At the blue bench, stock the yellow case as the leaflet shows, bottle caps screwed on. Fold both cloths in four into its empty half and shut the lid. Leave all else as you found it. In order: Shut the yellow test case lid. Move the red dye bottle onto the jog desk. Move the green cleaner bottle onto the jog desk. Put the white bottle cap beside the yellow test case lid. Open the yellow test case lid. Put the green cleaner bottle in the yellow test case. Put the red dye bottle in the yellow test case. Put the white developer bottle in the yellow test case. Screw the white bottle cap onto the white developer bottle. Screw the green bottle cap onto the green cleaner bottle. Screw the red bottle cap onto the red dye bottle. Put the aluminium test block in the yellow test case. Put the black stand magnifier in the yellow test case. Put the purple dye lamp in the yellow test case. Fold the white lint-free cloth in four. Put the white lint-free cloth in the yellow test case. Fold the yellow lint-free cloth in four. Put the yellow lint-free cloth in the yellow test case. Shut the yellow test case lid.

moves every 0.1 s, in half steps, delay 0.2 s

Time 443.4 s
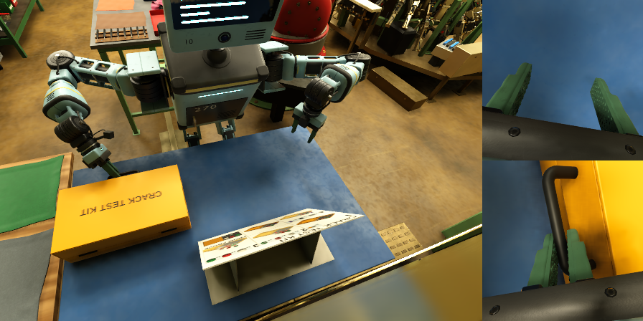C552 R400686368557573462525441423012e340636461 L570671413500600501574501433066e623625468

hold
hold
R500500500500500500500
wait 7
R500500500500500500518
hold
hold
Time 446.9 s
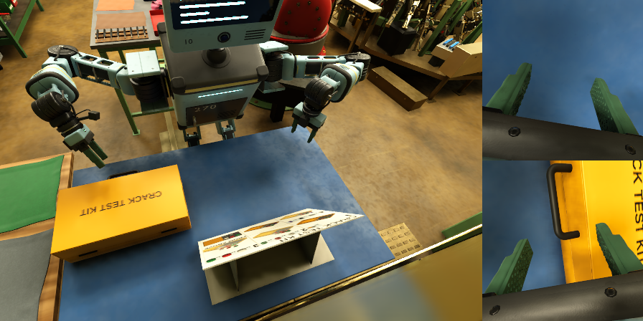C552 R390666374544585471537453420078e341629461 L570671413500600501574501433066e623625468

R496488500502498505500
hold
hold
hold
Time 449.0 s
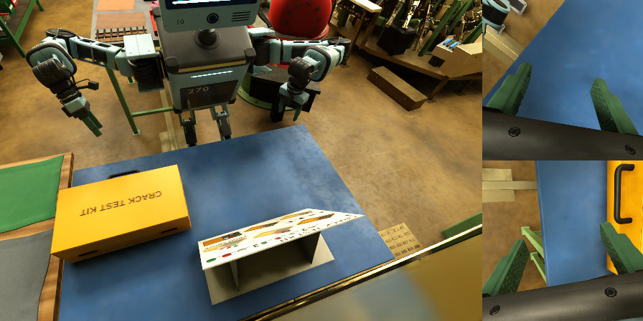C552 R380662404539589475542459419080e330627488 L560671444500600501574501433066e613625498

hold
hold
hold
hold
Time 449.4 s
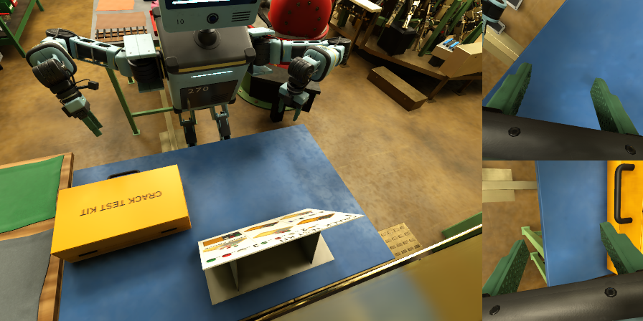C552 R380662404539589475542459419080e330627488 L560671444500600501574501433066e613625499

hold
hold
hold
hold
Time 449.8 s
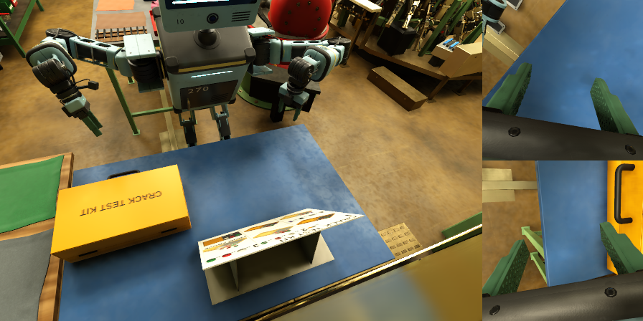C552 R380662404539589475542459419080e330627488 L560671444500600501574501433066e613625499

hold
hold
hold
hold
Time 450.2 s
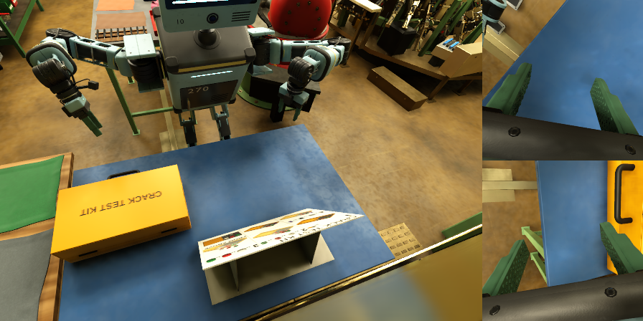C552 R380662404539589475542459419080e330627488 L560671444500600501574501433066e613625499

done
